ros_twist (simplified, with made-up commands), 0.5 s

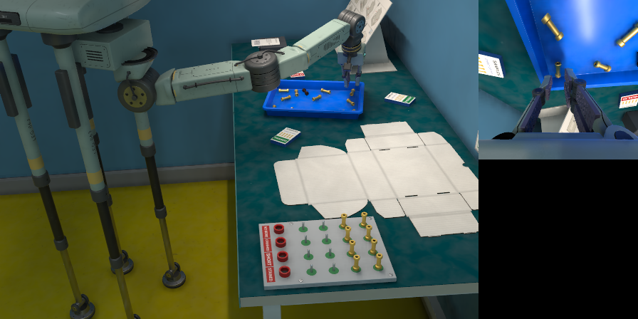R 727 533 63, -2 35 -94, -100 -7 0, 22. Base. Camera 1121 -1182 839, -38 76 -53, 91 41 -7

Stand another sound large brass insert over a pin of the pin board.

twist: {linear: {x: 0.000, y: 0.000, z: -0.048}, angular: {x: 0.00, y: 0.00, z: 0.02}}
gripper: {position: 0.022}
cmd_vel: {linear: {x: 0.000, y: 0.000}, angular: {z: 0.000}}
